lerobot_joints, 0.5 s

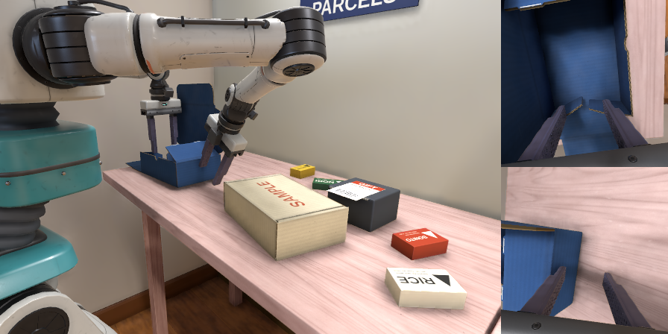R joints 96 51 -113 109 103 -42 62, 455 -111 850, 11 51 -85, -19 -83 -52, 66. L joints 90 32 -93 88 89 -87 -46, 510 149 880, 2 0 -100, -98 22 -2, 66. Torso joints 330. Base. Camera -207 -701 1110, 80 54 -27, 56 -83 1
{"right_j1.pos": 95.7, "right_j2.pos": 51.1, "right_j3.pos": -113.2, "right_j4.pos": 109.0, "right_j5.pos": 102.6, "right_j6.pos": -42.3, "right_j7.pos": 61.7, "right_grip.pos": 52, "left_j1.pos": 90.0, "left_j2.pos": 31.8, "left_j3.pos": -93.1, "left_j4.pos": 87.9, "left_j5.pos": 89.3, "left_j6.pos": -86.5, "left_j7.pos": -46.4, "left_grip.pos": 51, "t1.pos": 330.0, "forward.pos": 0.0, "left.pos": 0.0, "turn_left.pos": 0.0}

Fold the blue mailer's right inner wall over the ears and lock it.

{"right_j1.pos": 98.8, "right_j2.pos": 53.6, "right_j3.pos": -114.3, "right_j4.pos": 110.3, "right_j5.pos": 100.8, "right_j6.pos": -49.2, "right_j7.pos": 62.9, "right_grip.pos": 52, "left_j1.pos": 88.6, "left_j2.pos": 31.8, "left_j3.pos": -93.7, "left_j4.pos": 86.8, "left_j5.pos": 89.3, "left_j6.pos": -85.8, "left_j7.pos": -47.3, "left_grip.pos": 52, "t1.pos": 329.2, "forward.pos": 0.0, "left.pos": -0.2, "turn_left.pos": 0.0}
